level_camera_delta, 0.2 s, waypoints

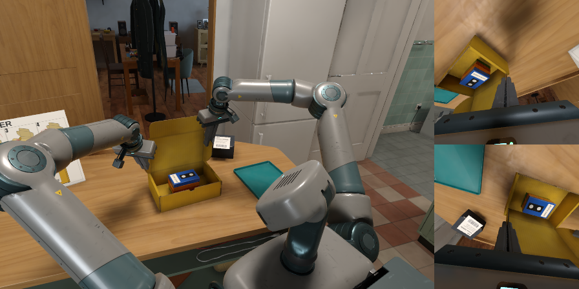R -13 547 990, -18 95 27, -83 0 -56, 2. L -238 587 867, 5 84 54, -99 -3 13, 2. Base. Camera 1631, 2 49 87, 100 -5 0

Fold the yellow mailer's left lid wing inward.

R498502495501515502498 L521503499503458500498 B500500500
